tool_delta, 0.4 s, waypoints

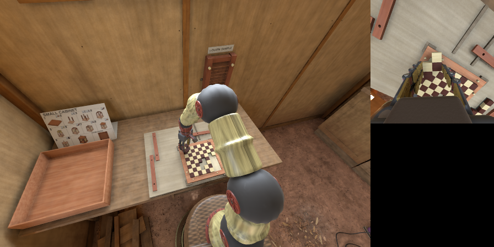R 2 875 508, -1 100 1, 66 0 75, 55. Base. Camera 969, 0 77 63, 100 0 0

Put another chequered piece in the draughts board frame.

R372500499499498551491 B500500500
